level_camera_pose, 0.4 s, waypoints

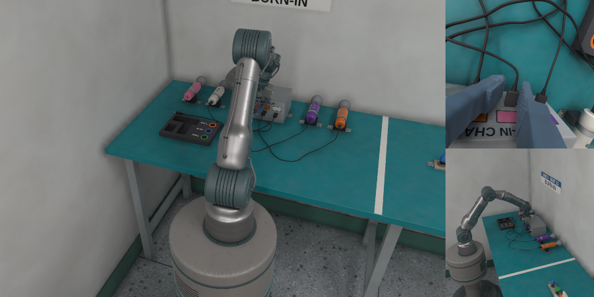R 109 893 1426, -25 97 7, -90 -26 34, 23. Base. Camera 1724, -1 61 79, 100 1 0
R527723606475597507410474534023 B500500500

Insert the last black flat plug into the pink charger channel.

R527722607475597507410474534026
